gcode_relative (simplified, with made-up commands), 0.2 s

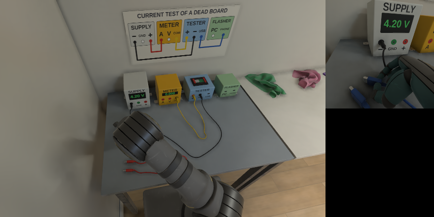R 539 240 6, 37 53 -77, 82 -57 1, 0, tips 14 29 90, 16 46 92, 5 38 54. Base. Camera 16 145 700, 64 -12 -75, -18 -98 0

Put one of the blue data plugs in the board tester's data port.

G91 G1 X-0.2 Y0.8 Z18.6 A0.0 B0.0 C0.0 S0.5
M100 (thumb) 0.0 1.4 -0.7
M100 (index) 0.3 -1.4 -2.1
M100 (middle) 0.0 0.1 -1.4
